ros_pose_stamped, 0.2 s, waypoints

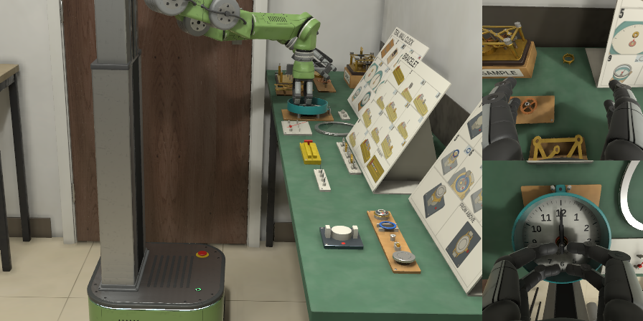R 469 12 34, 0 0 -100, 1 -100 0, 12, tips 18 -14 130, 18 14 131, -18 12 130, -18 -11 130. L 591 329 95, 82 -3 -57, -4 -100 0, 126, tips 18 79 144, 18 -79 144, -18 -79 144, -18 79 144. Base. Camera 268 -2130 587, 0 94 -33, 100 0 2
right_pose: {position: {x: 0.4686, y: 0.0117, z: 0.0344}, orientation: {x: 1.000, y: 0.006, z: -0.001, w: 0.002}}
right_gripper: {position: 0.0118}
right_thumb: {thumb_x: 0.0184, thumb_y: -0.0142, thumb_z: 0.1304}
right_index: {index_x: 0.0184, index_y: 0.0137, index_z: 0.1308}
right_middle: {middle_x: -0.0184, middle_y: 0.0119, middle_z: 0.1299}
right_ring: {ring_x: -0.0184, ring_y: -0.0114, ring_z: 0.1301}
left_pose: {position: {x: 0.5908, y: 0.3288, z: 0.0949}, orientation: {x: 0.887, y: -0.016, z: 0.462, w: 0.010}}
left_gripper: {position: 0.1261}
left_thumb: {thumb_x: 0.0184, thumb_y: 0.0792, thumb_z: 0.1441}
left_index: {index_x: 0.0184, index_y: -0.0790, index_z: 0.1439}
left_middle: {middle_x: -0.0184, middle_y: -0.0791, middle_z: 0.1437}
left_ring: {ring_x: -0.0184, ring_y: 0.0792, ring_z: 0.1438}
base: {forward: 0.0000, left: 0.0000, turn_left: 0.000}

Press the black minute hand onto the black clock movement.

right_pose: {position: {x: 0.4691, y: 0.0121, z: 0.0347}, orientation: {x: 1.000, y: 0.006, z: -0.001, w: 0.002}}
right_gripper: {position: 0.0123}
right_thumb: {thumb_x: 0.0184, thumb_y: -0.0139, thumb_z: 0.1303}
right_index: {index_x: 0.0184, index_y: 0.0138, index_z: 0.1308}
right_middle: {middle_x: -0.0184, middle_y: 0.0127, middle_z: 0.1300}
right_ring: {ring_x: -0.0184, ring_y: -0.0132, ring_z: 0.1302}
left_pose: {position: {x: 0.5909, y: 0.3290, z: 0.0947}, orientation: {x: 0.887, y: -0.016, z: 0.462, w: 0.010}}
left_thumb: {thumb_x: 0.0184, thumb_y: 0.0785, thumb_z: 0.1440}
left_index: {index_x: 0.0184, index_y: -0.0793, index_z: 0.1438}
left_middle: {middle_x: -0.0184, middle_y: -0.0786, middle_z: 0.1436}
left_ring: {ring_x: -0.0184, ring_y: 0.0790, ring_z: 0.1434}
base: {forward: 0.0001, left: 0.0001, turn_left: 0.000}
